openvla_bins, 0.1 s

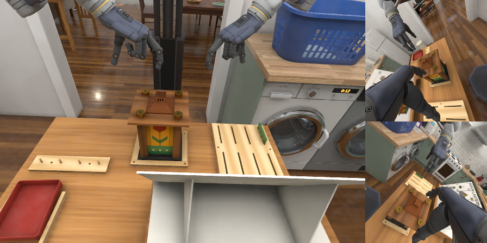R -125 -161 566, -5 74 67, 100 4 4, 96, tips 15 -12 123, 23 106 124, 6 106 125, -10 40 66, -21 39 59. L 133 -184 641, -5 75 66, 94 -19 29, 96, tips 15 12 123, 23 -106 124, 6 -106 125, -10 -40 66, -21 -39 59. Base. Camera 577, 6 -74 -67

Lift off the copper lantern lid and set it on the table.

128 129 128 128 128 128 255 128 128 128 128 128 128 128 128 128 128 128 128 128 128 128 128 129 128 128 128 128 255 128 128 128 128 128 128 128 128 128 128 128 128 128 128 128 128 128 128
